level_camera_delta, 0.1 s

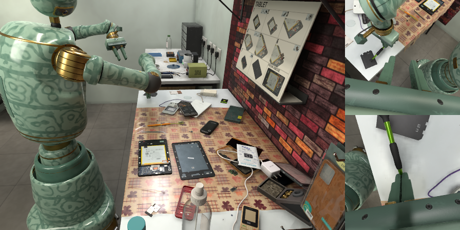R -137 520 1172, 0 100 -1, 98 0 22, 1. L -286 310 1237, 44 70 -56, -79 1 -61, 30. Base. Camera 553, 1 48 88, 100 -1 0

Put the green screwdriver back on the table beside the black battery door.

R501515500500500500499 L500500500500500500500 B500500500
